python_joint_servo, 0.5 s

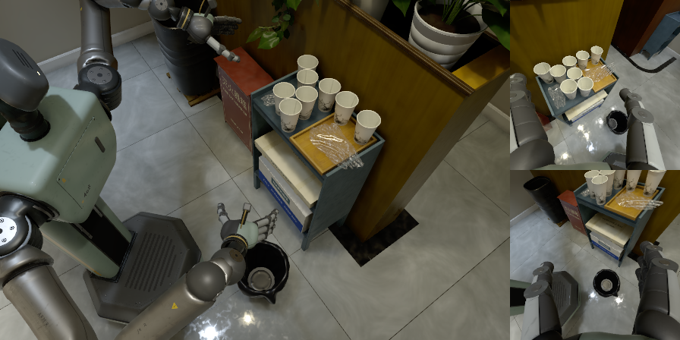R joints 76 40 -59 98 -67 22 156, 554 -10 999, -1 81 -59, 100 -4 -7, 126, tips 0 -75 145, 23 74 147, 0 74 147, -23 74 147. L joints 71 118 -25 141 -66 5 -130, 423 449 1172, 84 9 -53, 14 -99 6, 126, tips 0 50 152, 23 -98 133, 0 -98 133, -23 -98 133. Torso joints 627. Camera 665 -398 1859, -12 52 -85, 98 20 -1
right.servo_j([1.323, 0.704, -1.031, 1.712, -1.167, 0.379, 2.731])
right.gripper.move(0.126)
right.move_thumb(0.000, -0.075, 0.145)
right.move_index(0.023, 0.074, 0.147)
right.move_middle(0.000, 0.074, 0.147)
right.move_ring(-0.023, 0.074, 0.147)
left.servo_j([1.234, 2.063, -0.445, 2.461, -1.145, 0.095, -2.261])
left.gripper.move(0.126)
left.move_thumb(0.000, 0.050, 0.152)
left.move_index(0.023, -0.098, 0.133)
left.move_middle(0.000, -0.098, 0.133)
left.move_ring(-0.023, -0.098, 0.133)
torso.move(0.627)

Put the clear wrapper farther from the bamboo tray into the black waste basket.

left.gripper.move(0.113)
left.move_thumb(0.000, 0.030, 0.152)
left.move_index(0.023, -0.100, 0.131)
left.move_middle(0.000, -0.100, 0.131)
left.move_ring(-0.023, -0.100, 0.131)
